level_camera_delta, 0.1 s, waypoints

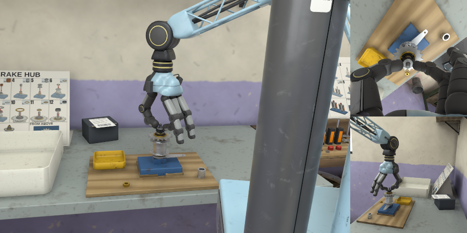R -31 302 926, 0 100 0, 80 0 -60, 19, tips 0 -23 158, 30 94 177, 0 19 161, -30 96 176. Camera 453, 1 27 96, 100 -4 0

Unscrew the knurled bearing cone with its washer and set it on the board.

R500499501500501500499t500499500i500500500m500501500r500501500
